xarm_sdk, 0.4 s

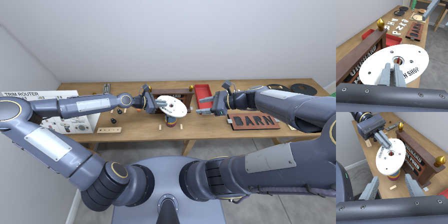R 368 -184 280, 33 71 -62, 90 -43 0, 60. L 437 -6 224, 27 -82 -50, -95 -32 0, 8. Base. Head -3 56. Camera 43 -4 729, 55 -3 -83, -6 -100 0
right.set_servo_cartesian([367.6, -184.4, 280.3, -180.0, -51.7, 64.8])
right.set_gripper_position(461)
left.set_servo_cartesian([437.1, -5.7, 224.3, -180.0, -60.1, -71.6])
left.set_gripper_position(59)
base.move(0.0, 0.0, 0.0)
head.move(-3.2, 56.3)

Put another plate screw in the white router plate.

right.set_servo_cartesian([367.6, -184.5, 280.3, -180.0, -51.7, 64.8])
left.set_servo_cartesian([436.7, -6.0, 223.7, -180.1, -60.0, -71.6])
left.set_gripper_position(175)
